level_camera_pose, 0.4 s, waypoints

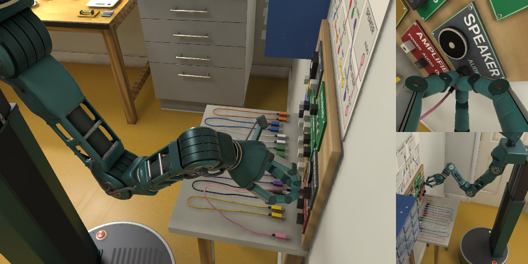R 162 570 415, 83 53 -17, 9 -42 -90, 2, tips 0 -14 152, 0 0 146, -11 7 152. Camera 746, -4 69 72, 100 6 0
R540643354583553483509458410002t500500500i500500500m500500500

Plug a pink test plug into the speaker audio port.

R532640355583553483509458410009t500496500i505503501m497502500
